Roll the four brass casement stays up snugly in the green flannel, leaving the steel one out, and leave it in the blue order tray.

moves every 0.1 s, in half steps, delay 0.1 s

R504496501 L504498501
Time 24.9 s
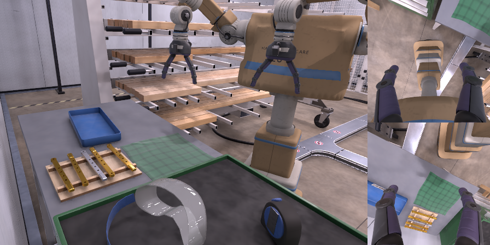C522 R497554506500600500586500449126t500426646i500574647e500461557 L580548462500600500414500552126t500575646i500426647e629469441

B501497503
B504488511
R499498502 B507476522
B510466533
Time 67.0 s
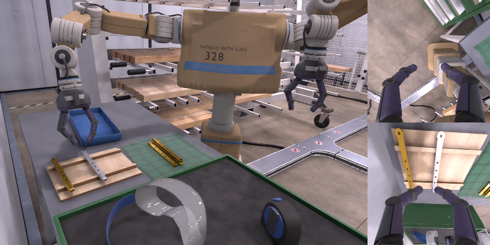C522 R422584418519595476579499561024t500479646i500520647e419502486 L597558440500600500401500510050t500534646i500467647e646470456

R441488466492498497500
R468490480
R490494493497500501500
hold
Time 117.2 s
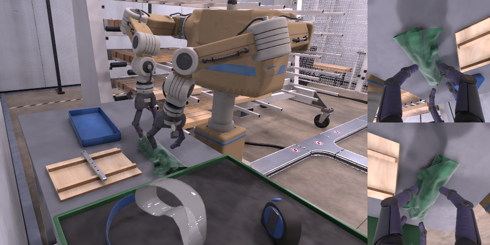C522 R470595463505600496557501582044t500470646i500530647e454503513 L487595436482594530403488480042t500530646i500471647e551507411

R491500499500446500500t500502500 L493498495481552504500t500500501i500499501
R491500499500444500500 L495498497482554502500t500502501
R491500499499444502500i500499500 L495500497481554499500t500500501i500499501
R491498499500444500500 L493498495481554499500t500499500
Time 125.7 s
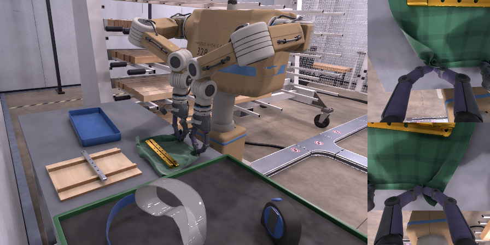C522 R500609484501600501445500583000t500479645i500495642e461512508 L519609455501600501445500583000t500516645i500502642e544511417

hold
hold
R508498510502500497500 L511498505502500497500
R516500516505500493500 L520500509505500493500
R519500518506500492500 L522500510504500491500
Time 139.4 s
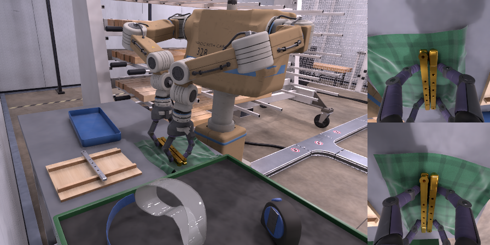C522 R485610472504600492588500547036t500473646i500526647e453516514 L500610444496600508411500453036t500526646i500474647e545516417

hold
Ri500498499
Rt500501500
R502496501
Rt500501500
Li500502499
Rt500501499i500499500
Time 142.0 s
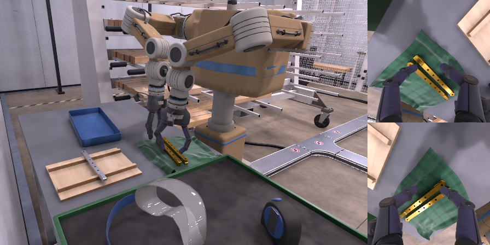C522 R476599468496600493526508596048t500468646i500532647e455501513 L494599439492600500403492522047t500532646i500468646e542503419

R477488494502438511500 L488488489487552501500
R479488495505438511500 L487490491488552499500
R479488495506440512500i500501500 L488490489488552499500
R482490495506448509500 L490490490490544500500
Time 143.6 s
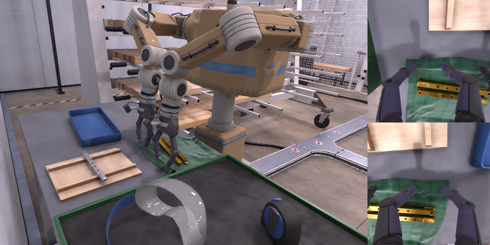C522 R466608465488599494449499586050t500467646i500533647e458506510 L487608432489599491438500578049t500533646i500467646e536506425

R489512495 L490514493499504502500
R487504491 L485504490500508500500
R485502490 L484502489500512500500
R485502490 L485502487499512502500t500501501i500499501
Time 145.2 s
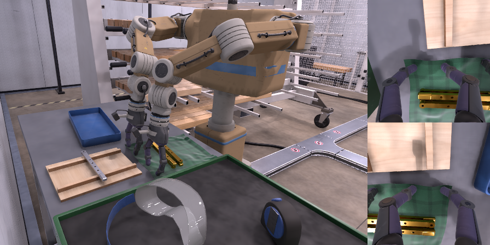C522 R457610458488599493447500585050t500466647i500532647e460511509 L479610427489599492444500583050t500534646i500467647e533511429

hold
hold
hold
R500482507
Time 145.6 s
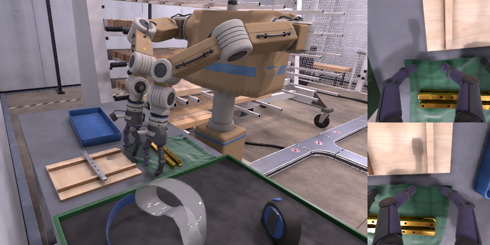C522 R456610457488599493447499585050t500466647i500533647e461513509 L479610427489599492444500583050t500534646i500467647e533511430

R502464511497502501500t500500499
R509454516493516495500
R515456517491534489500i500500499 Lt500499500
R519466518489548485500
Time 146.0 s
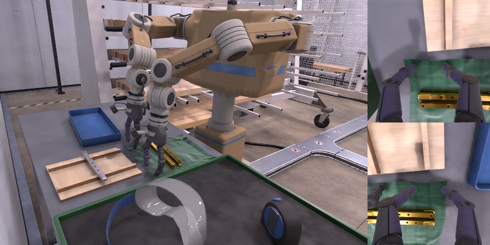C522 R457602460491599490458505590052t500466646i500534647e454507513 L478610426489599492444500583050t500534646i500467647e533511430

R524478519488554482500
R525482517489556480500
R524484514490556479500t500499501
R526488511491558477500
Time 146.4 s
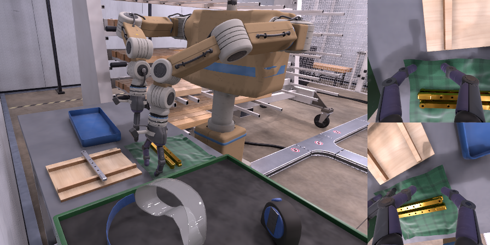C522 R461599463498599484494515599051t500466646i500534647e447507519 L478610427489599492444500583050t500534646i500467647e533511430

R529492508491556477500t500499500i500501500
R532494503493556478500
R537496499497554476500t500499500
R543500491497554476500i500501500
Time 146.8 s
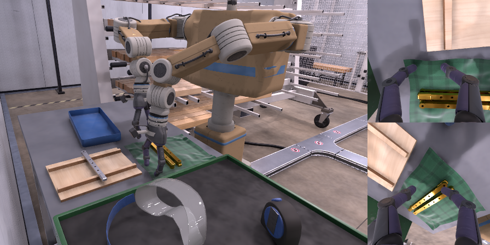C522 R468597464506597478539518590053t500465646i500534647e442511524 L478610427489599492444500583050t500533646i500466647e533511430

R546504486499554477500t500499500
R547506484500554476500i500501500
R547506484500552476500 Lt500500501
R541504487502544480500
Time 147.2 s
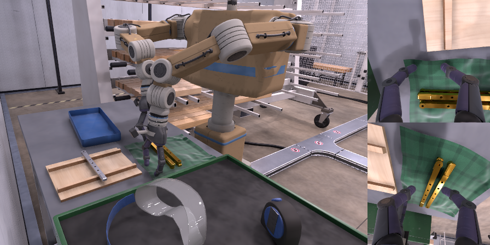C522 R478599460514595473574508567055t500464646i500535647e443518524 L478610427489599492444500583050t500533646i500467647e533511430

R531502490501532484500 Li500499501
R518502495500518490500
R506500499499506497500
R502498501
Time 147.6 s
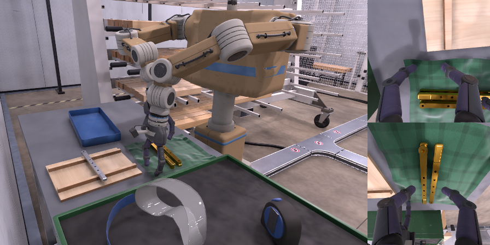C522 R483600459518594471586499550055t500464646i500535647e444523524 L478610427488599492444500583050t500533647i500467647e533511430

hold
Lt500501500
hold
R502508501 Lt500501499
R503528499 Li500499500
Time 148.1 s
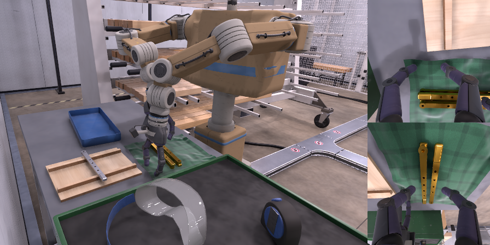C522 R483601459517594471586500551055t500464646i500535647e445523524 L478610427489599492444500583050t500534646i500467647e533511430

R504540498t500503500i500496500
R504542501t500506499i500491499
R503532502t500502500i500497500
R502518501t500507499i500491498 Lt500499501
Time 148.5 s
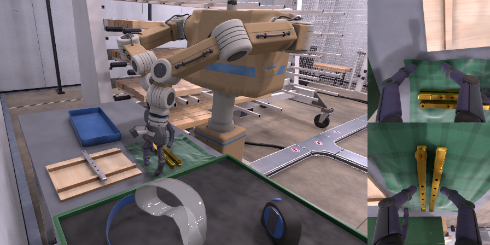C522 R484609458518594471586499551045t500468646i500530646e446528524 L478611426489599492444501583050t500534646i500467646e533511430

Rt500500501i500502500 Li500499501
R501500503
Ri500504501
Rt500504499i500496500
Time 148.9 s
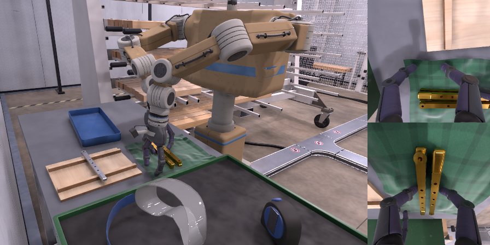C522 R483610458517594471586500551046t500468646i500531646e447529524 L478610427488599492445500583050t500533646i500466647e533511430

Rt500508498i500488498
Rt500503500i500497500 Li500500501
Rt500500501i500501501
R503496502t500501500i500498500
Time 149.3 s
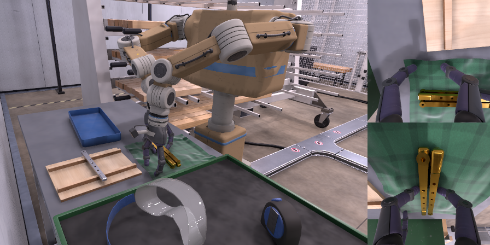C522 R483610458517594471586500551038t500472646i500526646e447529524 L478610427489599492444500583050t500534646i500467647e533511430

R505498503t500507498i500491498
R507498505t500511497i500485496
R508498506t500512497i500483495 Lt500500499
R508496506500498500500i500486495
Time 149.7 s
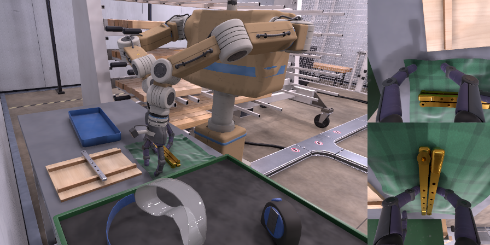C522 R484610459517594471586500551030t500475645i500522645e446529524 L478610426489599492444500583050t500534646i500467647e533511430

R508496506500496500500i500487496
R508496506500494500500t500501501i500503502
R510498507500494500500i500504502
R508498506500496500500i500504501
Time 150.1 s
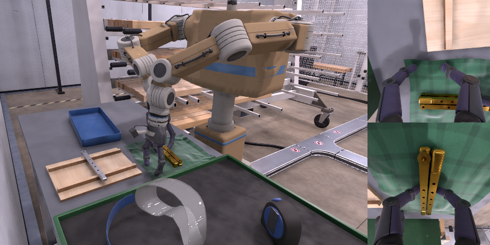C522 R486610460518594471585500553032t500474646i500523646e446529524 L478610426489599492444501583050t500534645i500467647e533511430

R505498503500498500500 Lt500500501
Rt500502500i500500499 Li500499500
hold
Ri500499500
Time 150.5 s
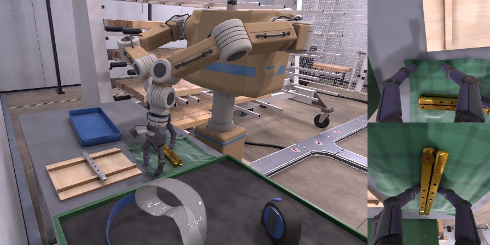C522 R486610460519594471584500554034t500474647i500525646e446529524 L478610427489599492444501583050t500533646i500467647e533511430

Rt500502499
Rt500502499
Rt500502499i500498500
R503498499
Li500500501
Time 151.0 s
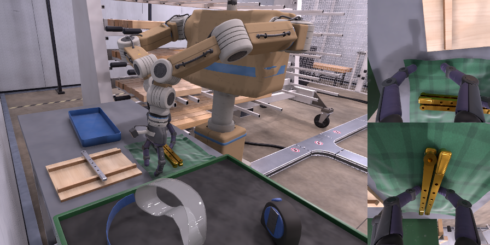C522 R486610460519594471584500554034t500475646i500526647e446529524 L478610426488599492444500583050t500533646i500467646e533511430

Ri500497499
Ri500497499
Ri500496499
Ri500498499 Lt500501500
Rt500504499i500493498
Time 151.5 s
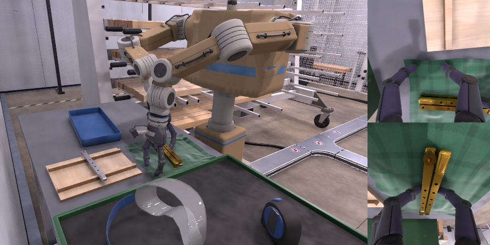C522 R486610460519594471584500554033t500476646i500525647e447529524 L478610426489599492444500583050t500533646i500467647e533511430

Rt500509497i500487496
Rt500513496i500481494
Rt500514496i500481494
Ri500481494
Rt500513496
hold
Rt500512496i500482494
hold
Rt500511496i500483494
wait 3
Rt500512496i500482494 Lt500500501
hold
hold
Li500499500
hold
Lt500501500
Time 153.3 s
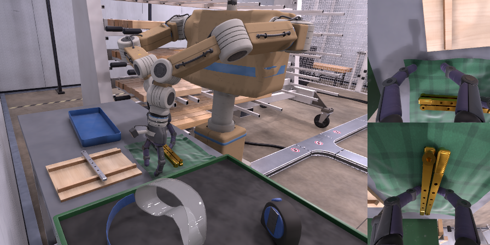C522 R486610460519594471584500554030t500477646i500523646e447529524 L478610427488599492445500583050t500533647i500467647e533511430

hold
L504502501500500500500
Lt500501500
hold
hold
Li500499501
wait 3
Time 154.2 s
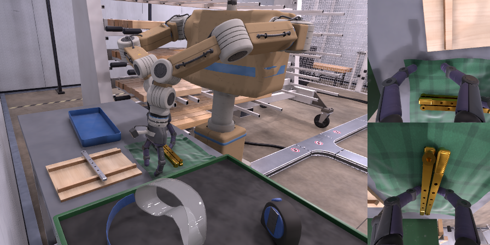C522 R486610460519594471584500554030t500477646i500523646e447529524 L478610426488599492445500583050t500534646i500467647e533511429

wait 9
Li500498501
hold
hold
hold
hold
hold
hold
Lt500500499
hold
hold
hold
Lt500500501
hold
hold
hold
R502496501500496500500
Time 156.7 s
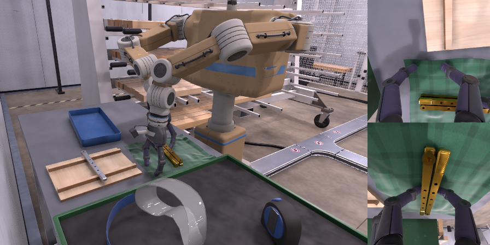C522 R486610460519594471584500554030t500477646i500523646e447529524 L478610426489599492445500583050t500534646i500467647e533511429

R500496500500490500500
R498496499500486500500
R498496499500486500500
R500496500500490500500
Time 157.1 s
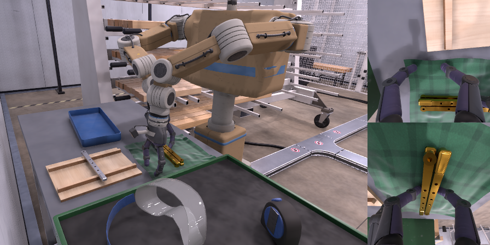C522 R486610460521594473579500561030t500477646i500523646e447528523 L478610426489599492445500583050t500534646i500467647e533511429

hold
hold
Li500497501
Rt500507498i500490497
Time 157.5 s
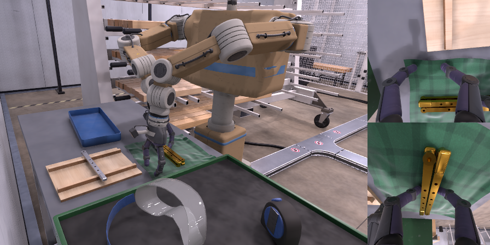C522 R486610460522594474578500563030t500477646i500523646e447528523 L478610426489599492445500583050t500534646i500467647e533511429

Rt500501500i500499500
Rt500498500i500502500
Rt500496500i500504500
Rt500496500i500504500
hold
Rt500497500
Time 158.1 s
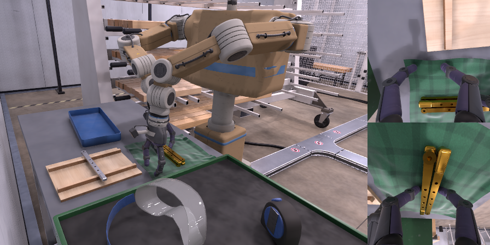C522 R486610460522594474578500563041t500471646i500529647e447528523 L478610426489599492445500583050t500533646i500467647e533511429

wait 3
Rt500498500i500502500
hold
R503498502t500497500i500503500
hold
R503496502i500502500
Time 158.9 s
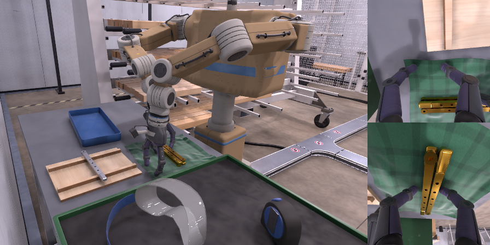C522 R486610460522594474578500563046t500468646i500531647e447528523 L478610426489599492445500583050t500533646i500467647e533511429

R502482504e496484499
R498466506t500499500i500501500
R493460507499494504500i500501500
R487460508499486509500
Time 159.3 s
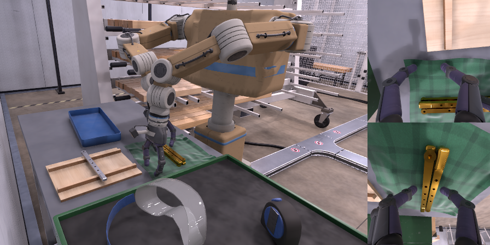C522 R486607460522594473578500563049t500467646i500532647e445525524 L478610426489599492445500583050t500533646i500467647e533511430

R480468508499472516500 L504498501
R469476510499456523500 L504496501
R463480508499448526500 L503494499
R462480510501446527500 L502490501
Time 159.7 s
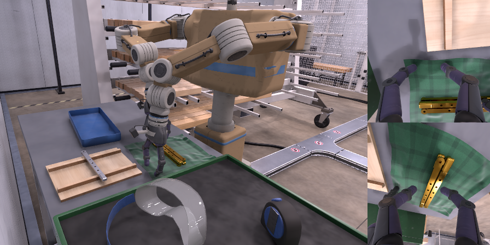C522 R481600462516596476562509578050t500466646i500533647e444518523 L478610426489599492445500583050t500534646i500466647e533511429

R461482507501444527500 L503488502i500499500
R463488504502446526500 L503486502i500501499
R466496501505446525500 L503486502499500502500i500502499
R466502496507446525500 L503486499
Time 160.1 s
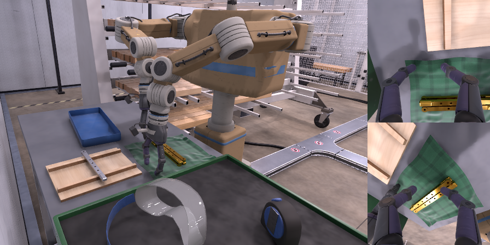C522 R471597463506598481523518596050t500466646i500533647e445510521 L478609426488599492445500583052t500534646i500465647e534510429

R468508490507446525500 L504486498499500502500i500501500
R470514487507444525500 L503484499499500502500
R470516487509444523500 L503482499498498503500
R472514488510446521500 L502484501
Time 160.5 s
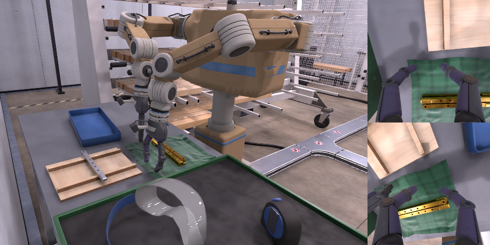C522 R464600461495599486479512597050t500466646i500533647e450507516 L478606426487599491445500583050t500534646i500467647e534507428

R476510489509454518500 L502486501499500502500
R484508491508466513500 L502488501
R492504497504482508500
R499500502501494503500
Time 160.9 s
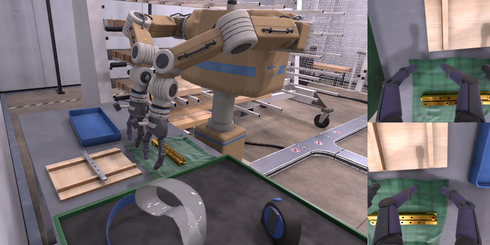C522 R458603458487599490446501584050t500466646i500533647e457506511 L478603426486599490444500583050t500534646i500467647e535505427

hold
hold
R501496503
hold
